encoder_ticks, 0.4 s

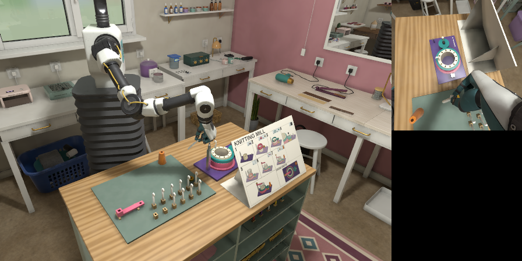R joints 28 48 77 58 -105 10, 409 -482 1016, -50 34 -80, 83 -9 -55, 0, tips 15 39 124, 16 54 125, 7 45 63, -10 43 56, -22 42 51. Torso joints 446. Base. Camera 224 -1509 1672, 14 85 -51, 99 -15 2
2371,2591,2920,2706,850,2158,0,15,39,124,16,54,125,7,45,63,-10,43,56,-22,42,51,446,0,0,2048

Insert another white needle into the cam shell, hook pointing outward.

2387,2556,2924,2759,896,1898,0,16,48,121,18,46,123,7,45,62,-10,43,56,-22,42,51,446,0,0,2048
